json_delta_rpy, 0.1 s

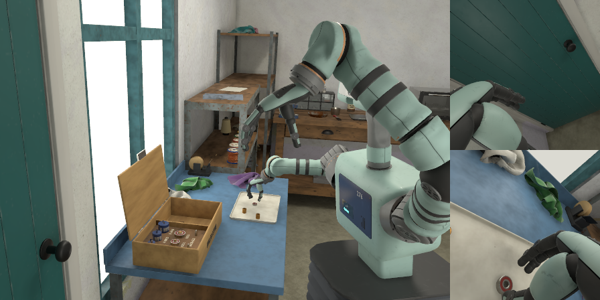R 219 -656 40, 0 0 -100, 64 -77 0, 35, tips 13 16 104, 18 63 105, 4 63 105. L 465 289 568, 0 0 -100, -100 0 0, 81, tips 13 10 103, 18 -89 104, 3 -90 105. Base. Camera 683 955 758, -19 -94 -28, -98 19 3

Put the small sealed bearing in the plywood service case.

{"right": {"position": {"x": 0.0, "y": 0.0, "z": -2.0}}}
